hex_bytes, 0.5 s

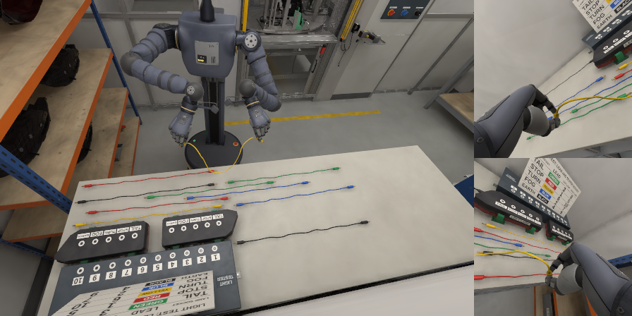R -190 698 604, -16 99 -2, -35 -7 -93, 1, tips 15 35 124, 16 58 126, 7 45 64, -10 43 56, -22 41 51. L 140 698 652, 22 96 -19, -34 25 91, 1, tips 14 -36 124, 16 -59 126, 7 -45 63, -11 -43 56, -22 -42 51. Base. Camera 908, 5 79 61, 100 -6 0

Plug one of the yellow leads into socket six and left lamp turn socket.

7FE806803800800800FF88008008008008008008008008008008008008008008008067FF7FF800800800FFF800800800800800800800800800800800800800800800F1A7B36DC
